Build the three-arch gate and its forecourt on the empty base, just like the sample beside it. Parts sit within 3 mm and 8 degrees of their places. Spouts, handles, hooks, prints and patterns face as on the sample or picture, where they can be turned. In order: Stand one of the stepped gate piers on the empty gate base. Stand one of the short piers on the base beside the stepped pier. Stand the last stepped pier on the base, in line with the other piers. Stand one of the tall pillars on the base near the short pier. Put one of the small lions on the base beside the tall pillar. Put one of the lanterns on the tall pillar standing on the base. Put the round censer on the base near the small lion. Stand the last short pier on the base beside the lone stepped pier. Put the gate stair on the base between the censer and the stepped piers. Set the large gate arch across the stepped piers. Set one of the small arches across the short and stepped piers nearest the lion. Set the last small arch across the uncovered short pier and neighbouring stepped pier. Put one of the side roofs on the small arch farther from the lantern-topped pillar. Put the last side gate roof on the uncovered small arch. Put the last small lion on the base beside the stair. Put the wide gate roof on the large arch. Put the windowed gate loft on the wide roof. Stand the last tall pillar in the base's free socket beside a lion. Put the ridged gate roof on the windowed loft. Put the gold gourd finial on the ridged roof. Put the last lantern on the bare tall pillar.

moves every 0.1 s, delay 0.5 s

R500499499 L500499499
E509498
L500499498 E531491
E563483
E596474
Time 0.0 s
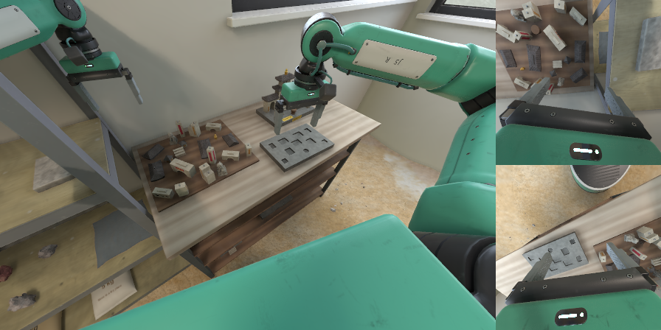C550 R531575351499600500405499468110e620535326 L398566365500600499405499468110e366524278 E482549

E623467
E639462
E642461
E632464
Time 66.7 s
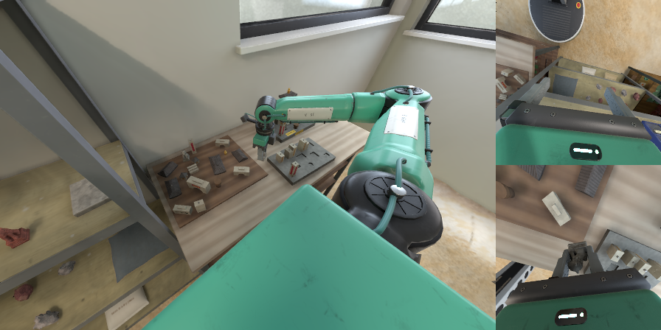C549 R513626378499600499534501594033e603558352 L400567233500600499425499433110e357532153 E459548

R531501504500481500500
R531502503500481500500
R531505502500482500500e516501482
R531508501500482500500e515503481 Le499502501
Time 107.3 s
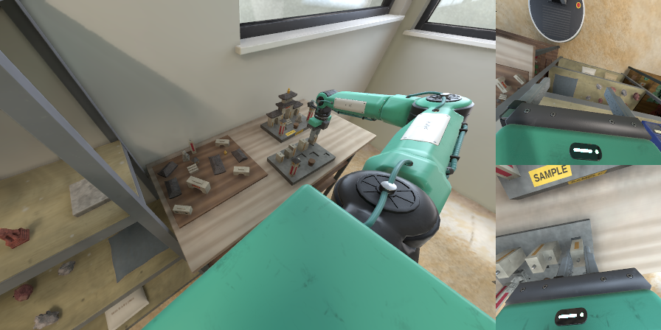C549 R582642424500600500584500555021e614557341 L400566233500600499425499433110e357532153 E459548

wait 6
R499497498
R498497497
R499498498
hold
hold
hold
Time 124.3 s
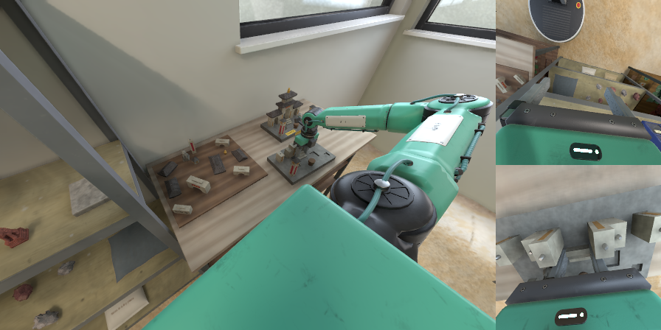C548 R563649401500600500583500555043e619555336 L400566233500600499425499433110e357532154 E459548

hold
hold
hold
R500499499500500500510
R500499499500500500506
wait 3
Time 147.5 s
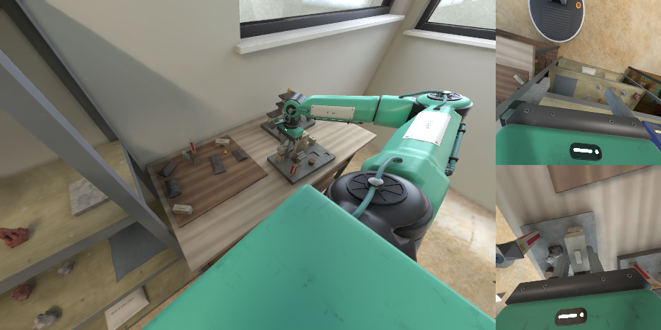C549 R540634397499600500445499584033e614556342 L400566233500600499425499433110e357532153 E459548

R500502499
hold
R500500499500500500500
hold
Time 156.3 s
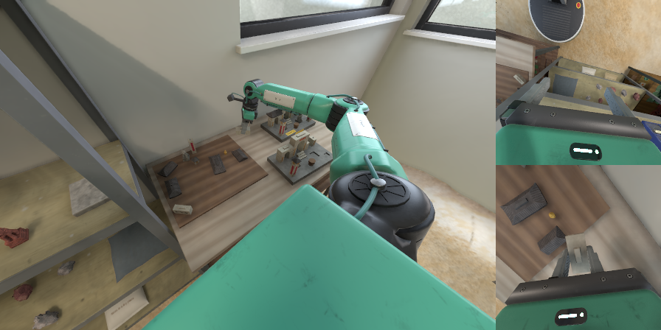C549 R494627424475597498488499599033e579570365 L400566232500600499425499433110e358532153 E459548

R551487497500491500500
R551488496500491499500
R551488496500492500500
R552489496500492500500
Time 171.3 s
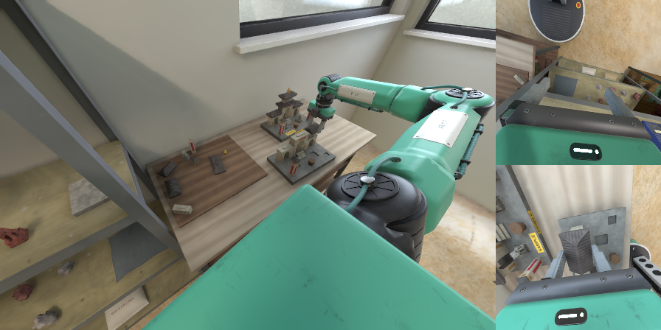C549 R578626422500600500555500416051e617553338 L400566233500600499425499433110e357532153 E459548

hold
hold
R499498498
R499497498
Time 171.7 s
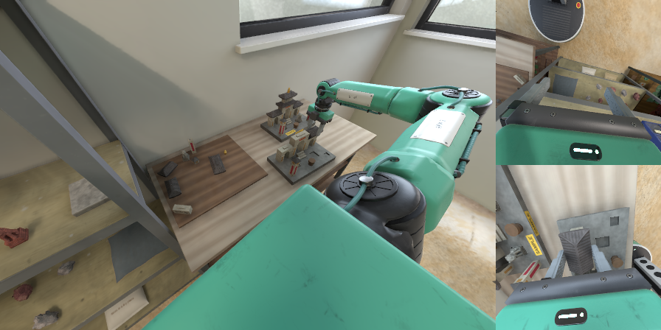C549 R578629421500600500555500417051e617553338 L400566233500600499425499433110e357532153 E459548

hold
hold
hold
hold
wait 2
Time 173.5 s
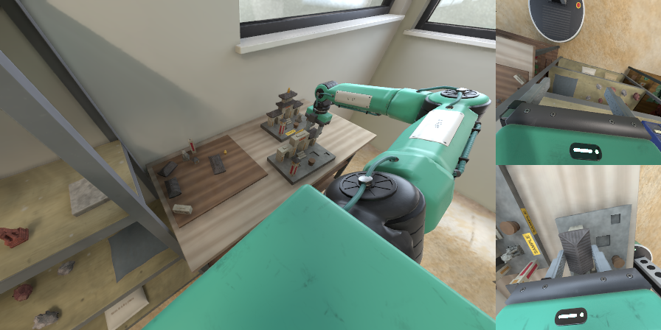C549 R577631421500600500555500417051e617553339 L400566233500600499425499433110e357532153 E459548

hold
R500500499500501500510
R500500499500501500509
hold
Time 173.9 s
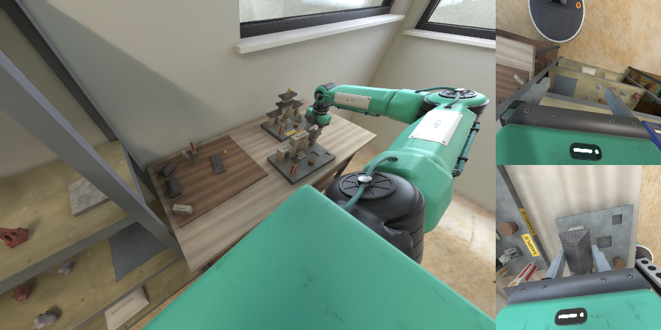C548 R577633421500600500555500417051e617553339 L400566233500600499425499433110e357532154 E459548

hold
hold
hold
R500487499
R497475498
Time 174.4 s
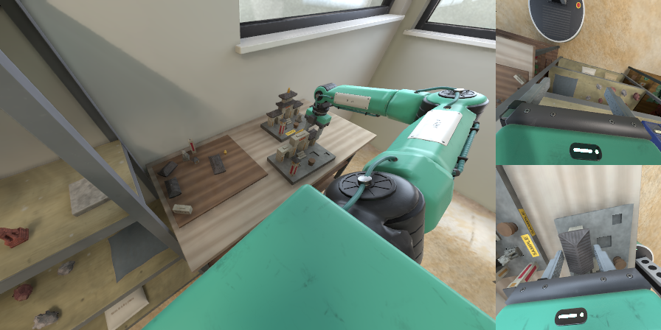C549 R577633421500600500555500416060e616553339 L400566233500600499425499433110e357532153 E459548

R485467495500499500500
R472464492500497500500
R460470489500496500500
R453478488500496500500
R450485488500496500500
R449489487500495500500
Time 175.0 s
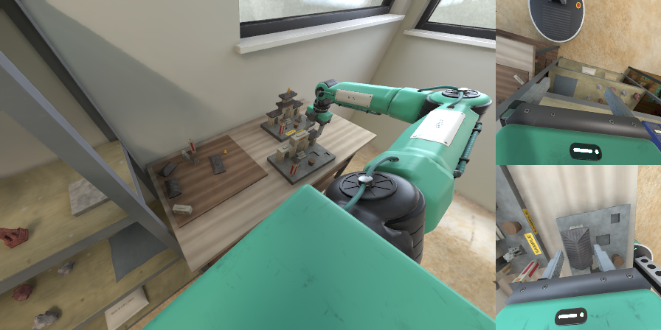C549 R575626420500600500555500416060e617552338 L400566233500600499425499433110e357532153 E459548

R448492487500495500500
R448494487500495500500e478510521
R447496487500494500500e476509522
R447498486500494500500e473510522
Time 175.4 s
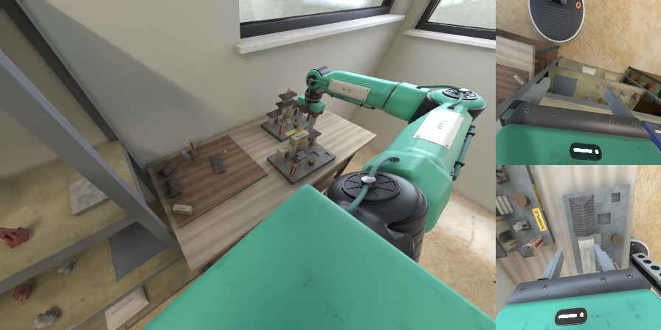C548 R557614416500600500559500420060e613555342 L400566233500600499425499433110e357532154 E459548

R448498487500494500500e469511523
R448499487500495501500
R448501487500495501500
R448502487500494500500
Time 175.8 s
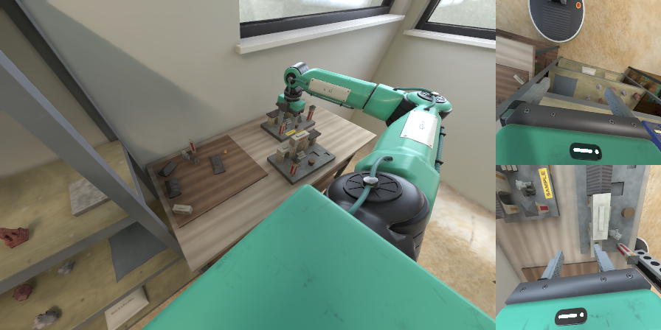C549 R534613411500600500566500425060e604560351 L400567233500600499425499433110e357532153 E459548

R448503487500494500500
R448504487500494500500
R448504487500494500500
R448504487500494501500
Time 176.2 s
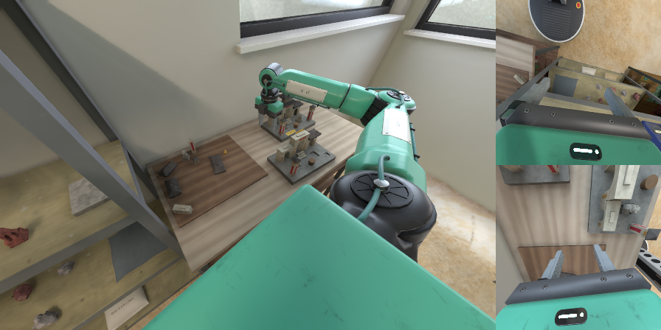C549 R510611405500600500572500430060e590564360 L400566233500600499425499433110e357532153 E459548

R449506488500495501500
R449507488501495500500e454506509
R449507487501494500500e452504507
R448508487500494501500
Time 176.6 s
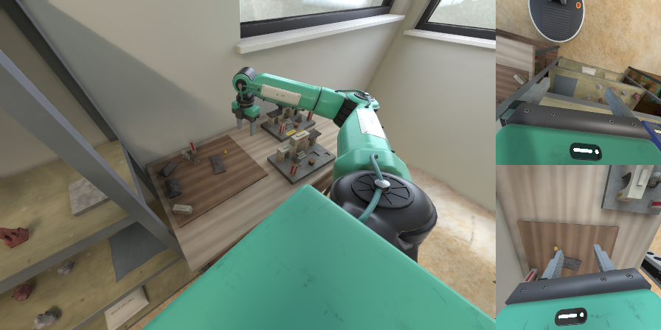C549 R487613399500600500578500438060e572569368 L400566232500600499425499433110e357532153 E459548

R449509488500495501500
R450509488500495500500
R450511488500494500500
R450512488501494501500
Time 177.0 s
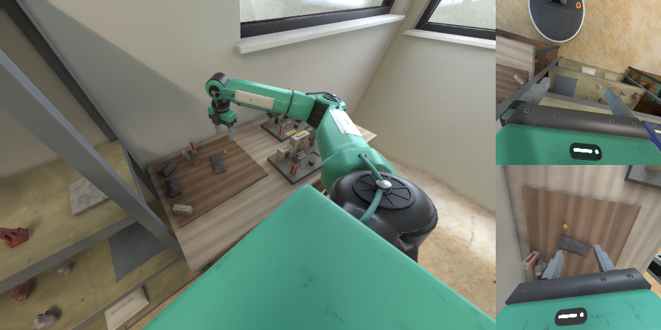C549 R467616395500600500582500443060e557572371 L400566232500600499425499433110e358532153 E459548

R450513488501495501500
R451515488500495501500
R452518488500495500500
R453520489500495500500
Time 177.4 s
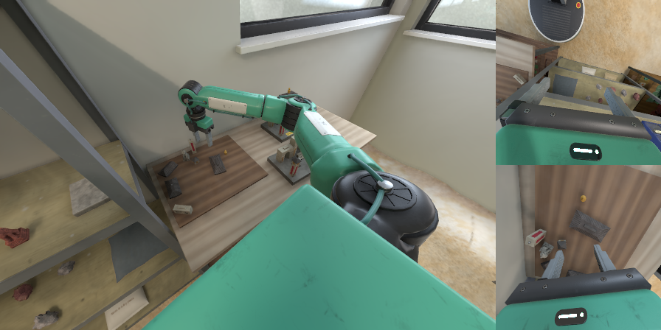C549 R444621389500600500587500451060e536574372 L401566232500600499425499433110e358532153 E459548

R458522490501496501500
R466524492501497501500
R478524495
R489523497
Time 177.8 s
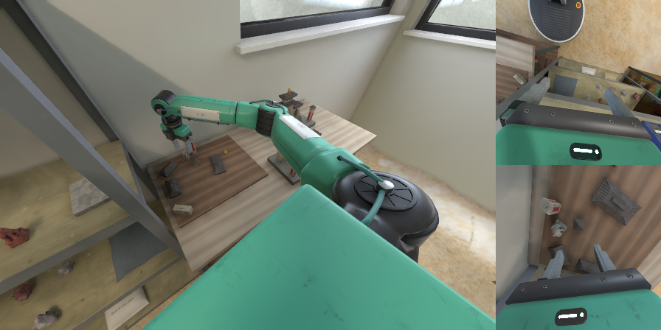C549 R419628383500600500591500459060e508577366 L401566232500600499425499433110e358532153 E459548

R497518500
R500511500
R502504500
hold
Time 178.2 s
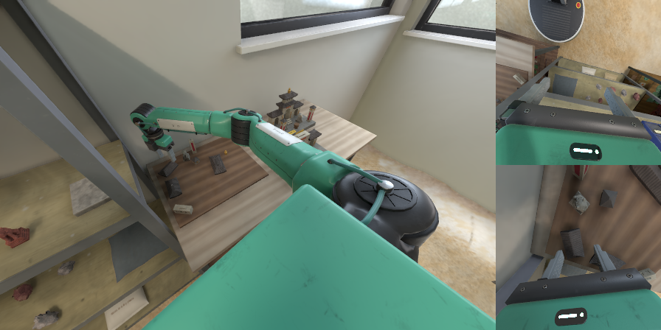C548 R401639379500600500593500464060e492580358 L401566232500600499425500433110e358532153 E459548

R502499500
hold
hold
hold
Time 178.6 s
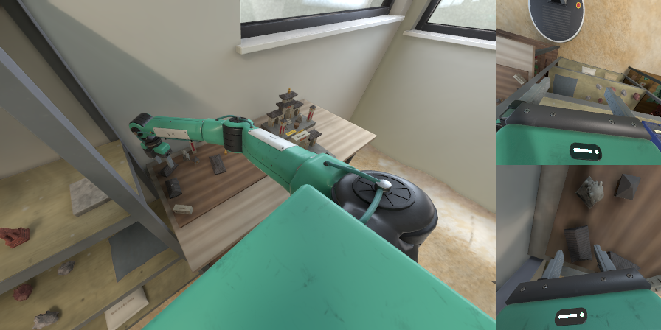C549 R399646379500600500593500464060e490582356 L401566232500600499425499433110e358532153 E459548

R502499500
R504500500
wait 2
R501499500
hold
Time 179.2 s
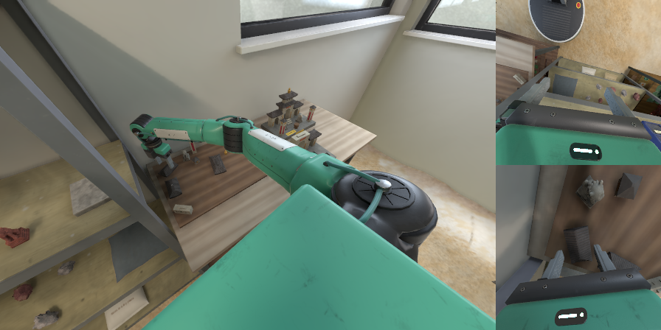C549 R399646379500600500593500464060e490583356 L401566232500600499425500433110e358532153 E459548

hold
hold
hold
hold
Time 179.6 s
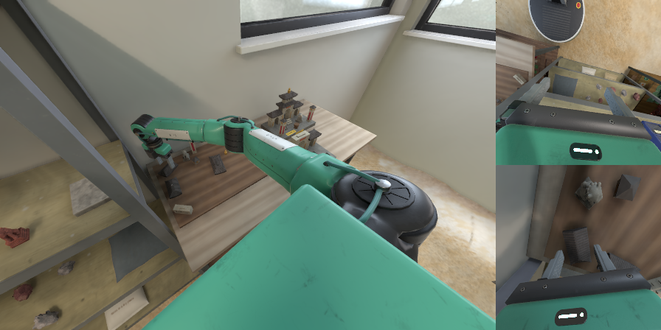C549 R399646379500600500593500464060e490583356 L401566232500600499425500433110e358532153 E459548

R501504500
R501510500
R501511500
R501508500
R502508500
R502509499
R502507499
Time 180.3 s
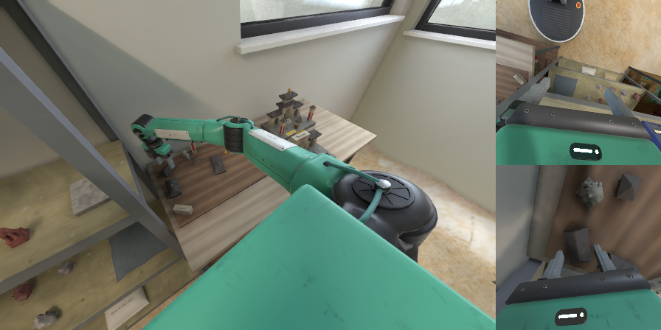C548 R399648379500600500593500464060e490584355 L401566232500600499425500433110e358532153 E459548

R501503500
R501501500
hold
hold
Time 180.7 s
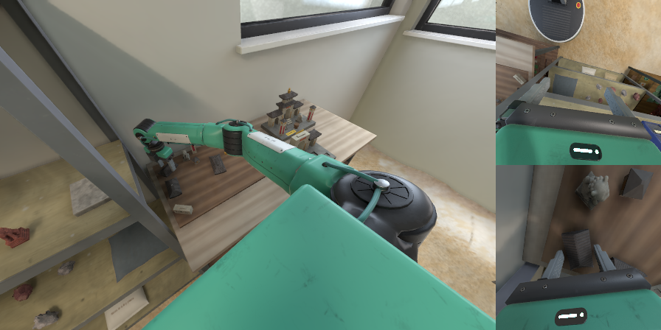C549 R399652379500600500593500464060e489586355 L401566232500600499425500433110e358532153 E459548

hold
hold
R501500500
R501501500
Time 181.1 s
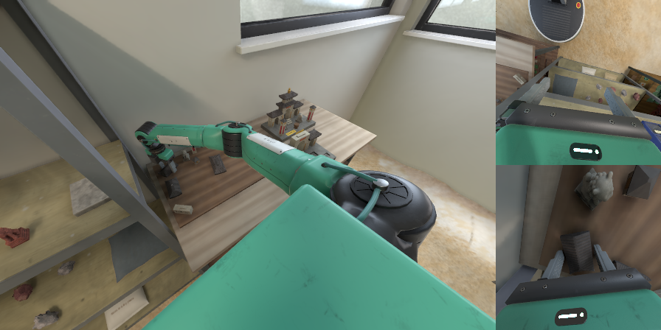C549 R399654379500600500593500464060e489586354 L401566232500600499425500433110e358532153 E459548

R502499500
hold
hold
hold
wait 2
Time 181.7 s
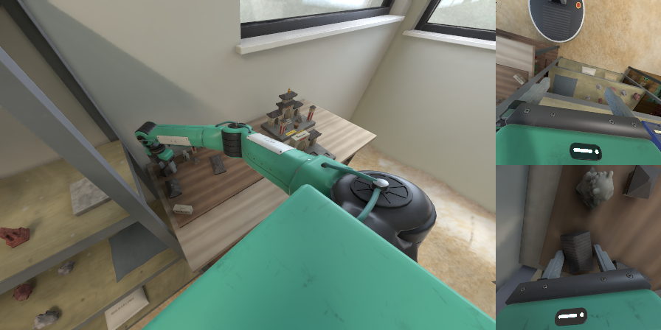C548 R399654379500600500593500464060e489586354 L401566232500600499425500433110e358532153 E459548

R501499499500500500460
R501499500500500500460
R501499500500500500460
R502499500500500500490
R502499499500500500490
R502499499500500500490
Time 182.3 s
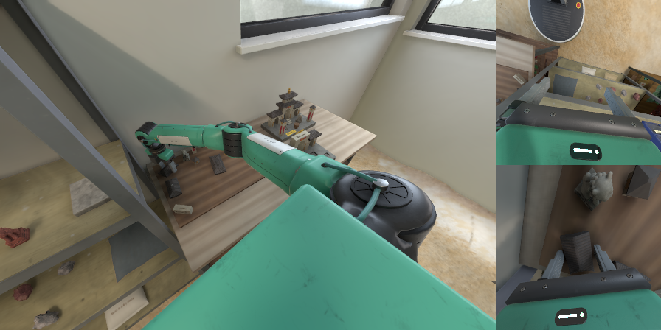C549 R399654379500600500593500464052e489586354 L401566232500600499425500433110e358532153 E459548

hold
R501499500
hold
hold
hold
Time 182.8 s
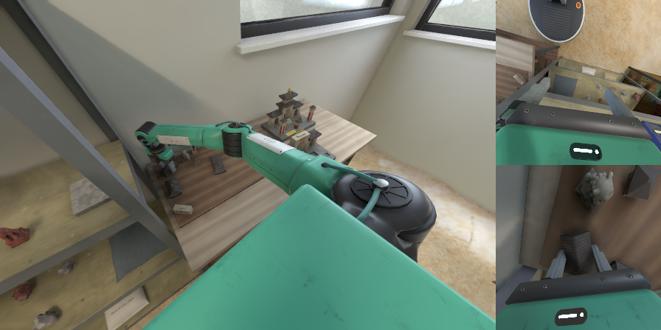C549 R399654379500600500593500464051e489586354 L401566232500600499425500433110e358532153 E459548

R502488500
R505476500
R514466501500502501500
R525461502499504501500
R536462504499505500500
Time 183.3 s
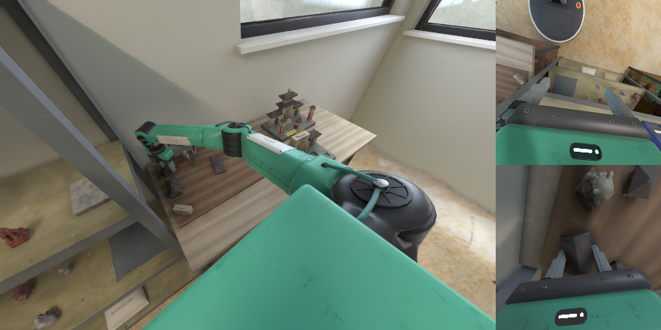C549 R399654379500600500593500464051e489586354 L401566232500600499425500433110e358532153 E459548

R543468504499505499500
R547473505500506500500
R549477505500507500500
R551481505499507499500
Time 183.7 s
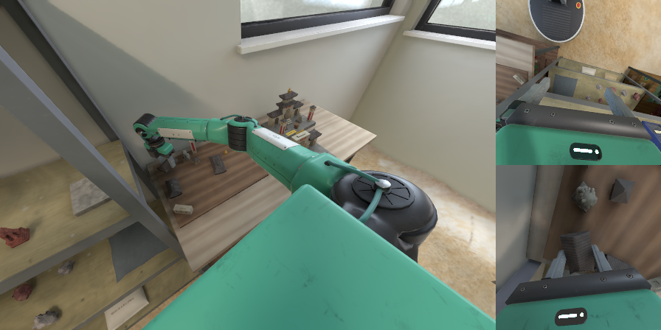C548 R405641380499600500592501462051e497581360 L401566232500600499425500433110e358532153 E459548

R552483505499507499500
R552485505499507500500
R553487505499507500500
R553488505500507500500
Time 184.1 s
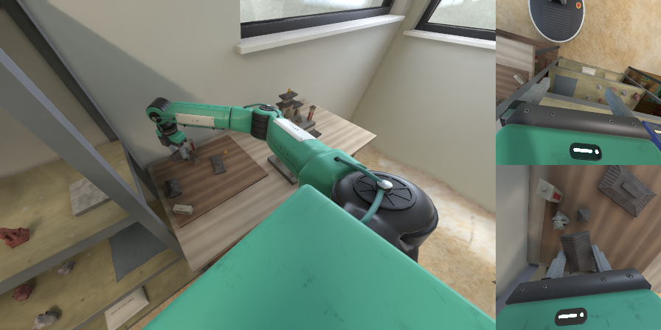C549 R424629382499600501588501453051e517578369 L401566232500600499425500433110e358532153 E459548

R553490505500507499500
R554491505499507499500
R554492505499507500500
R553493505500507500500
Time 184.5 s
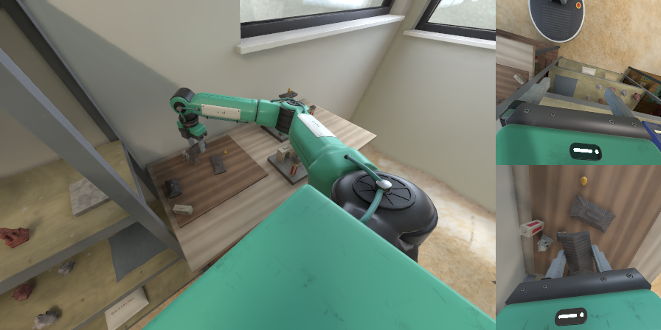C549 R446622385499600500583501444051e539576372 L401566232500600499425500433110e358532153 E459548

R553494505500507500500
R552495505499507500500
R552496505499507499500
R552497504500507499500
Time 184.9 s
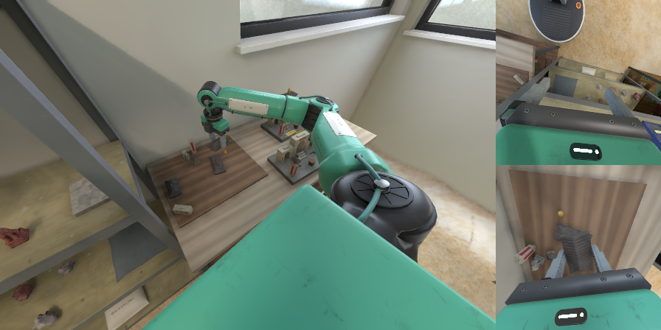C549 R469619387499600500577501436051e562573370 L401566232500600499425500433110e358532153 E459548

R553498504500506500500
R553500504500506500500
R552501505500506500500
R551503505500506500500
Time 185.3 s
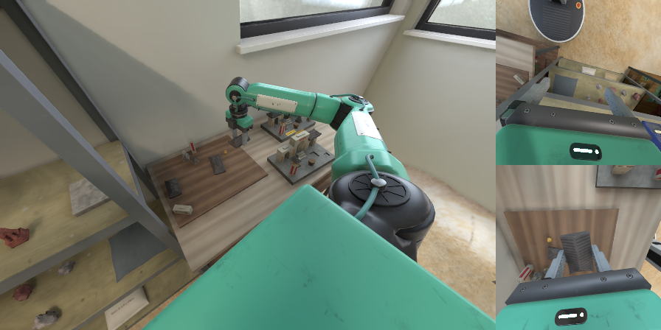C549 R492617390499600499569500428051e582569364 L400566232500600499425499433110e357532153 E459548

R550506504500506500500
R546510503500505499500
R539513503500504499500
R526516502500502500500
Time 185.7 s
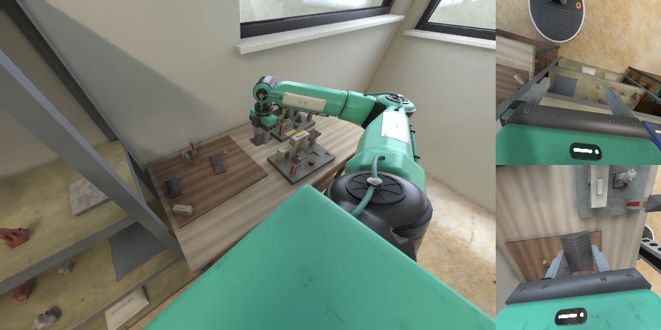C549 R515617393499600500562500421051e601563354 L400566233500600499425499433110e357532153 E459548

R514519500
R505515500
R501509499
R500504499
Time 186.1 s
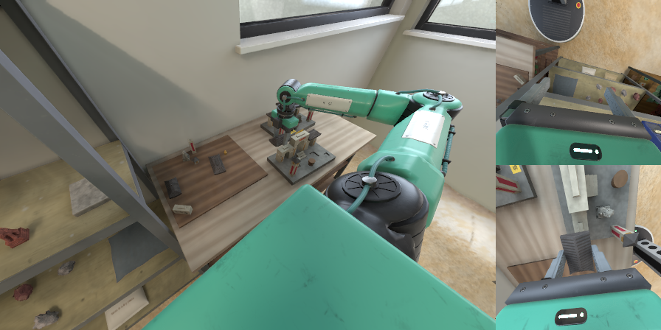C548 R535622395499600500555500417051e613556343 L400566233500600499425499433110e357532153 E459548

hold
hold
hold
hold
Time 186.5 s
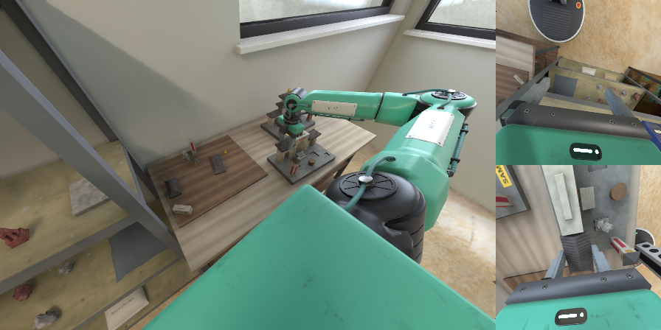C549 R539629396499600499555500417051e614555342 L400566233500600499425499433110e357532153 E459548

hold
R499498498
R498498498
hold
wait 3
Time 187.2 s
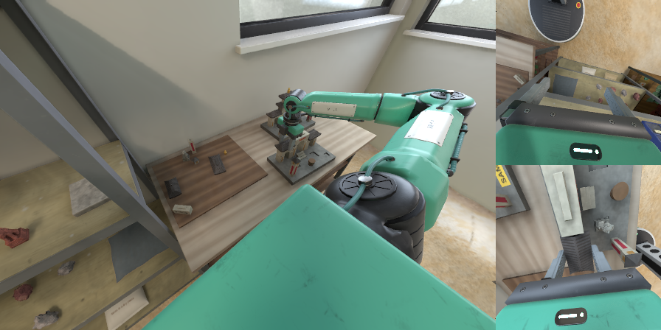C549 R539629396499600500555500416051e614555342 L400566233500600499425499433110e357532153 E459548

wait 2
R501499499
R502501500501500499500
R503503500
R503503500501500499500
R502503500
R500503499
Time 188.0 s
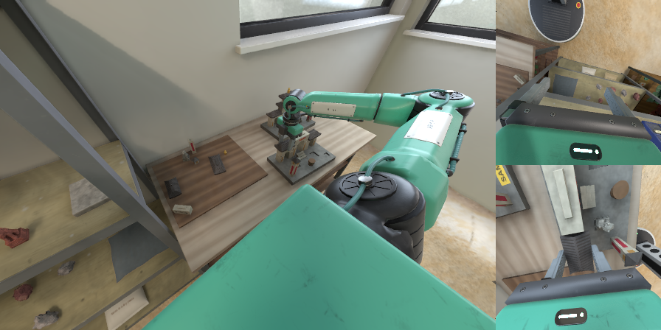C549 R539629396499600500555500417051e614555342 L400566233500600499425499433110e357532153 E459548

R500503499
R500503499
R500502499
hold
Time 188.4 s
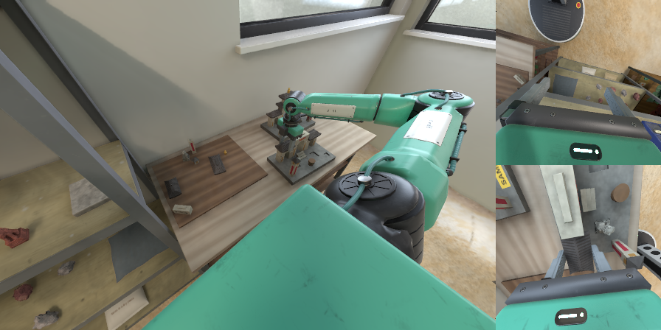C549 R540631396501600501555500417051e614556342 L400566233500600499425499433110e357532153 E459548

R500500499
hold
hold
R501500499500500500510
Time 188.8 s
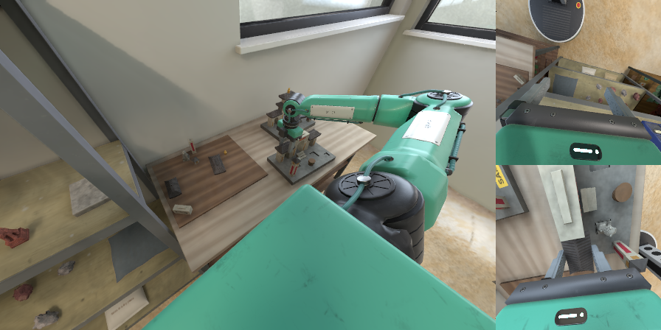C549 R540633396501600501555500417051e614556342 L400566233500600499425499433110e357532153 E459548

R501500499500500500509
hold
hold
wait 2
R499489499
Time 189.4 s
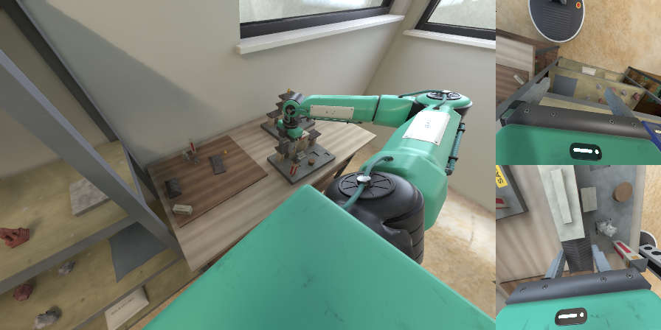C548 R540633396500600500555500417061e614556343 L400566233500600499425499433110e357532153 E459548

R496479499
R484475499501497499500
R469476498501493499500
R457481499501490498500
R452486500501487498477e467517529
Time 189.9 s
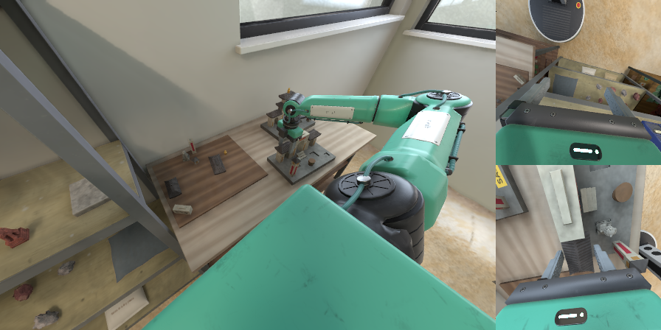C549 R540633396501600500555500417060e614556342 L400566233500600499425499433110e357532153 E459548

R449490500502485498500
R449492500503485498500
R449495499503484498500
R448496500503484498500
